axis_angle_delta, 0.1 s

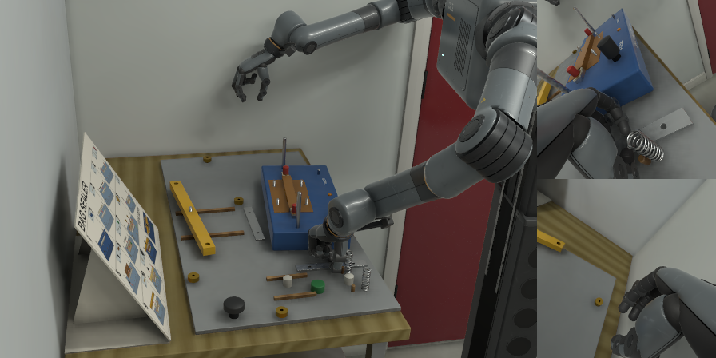R 559 -401 209, 0 0 -100, 100 -1 0, 30, tips 16 24 123, 26 70 125, 6 69 125, -13 40 67. L 388 163 12, -1 1 -100, -31 95 1, 7, tips 17 -29 108, 25 -61 109, 6 -44 71, -13 -40 63. Base. Camera 591 1430 840, -4 -90 -44, -100 3 3

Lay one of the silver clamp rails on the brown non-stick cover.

right position: 0.0 0.0 0.0; gripper: 2.9; thumb: 0.0 0.0 0.0; index: 0.0 0.1 0.0; middle: 0.0 0.0 0.0; ring: 0.0 0.0 0.0
left position: 0.0 0.0 0.0; gripper: 0.0; thumb: 0.1 -0.6 -0.2; index: 0.0 0.6 -0.2; middle: 0.0 0.0 -0.3; ring: 0.0 0.0 -0.3
base: 0.0 0.0 0.0
